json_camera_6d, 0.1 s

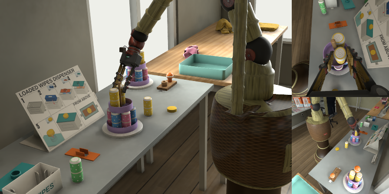R -121 -45 1881, -32 93 -15, -81 -19 55, 38. Camera 901, -5 -92 -39
{"arm": {"position": [-0.121, -0.045, 1.881], "rotation": [-0.485, -0.297, -0.823, -0.813, -0.195, 0.549], "gripper": 0.038}}

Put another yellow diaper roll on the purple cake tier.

{"arm": {"position": [-0.121, -0.044, 1.881], "rotation": [-0.483, -0.295, -0.824, -0.813, -0.198, 0.548], "gripper": 0.048}}
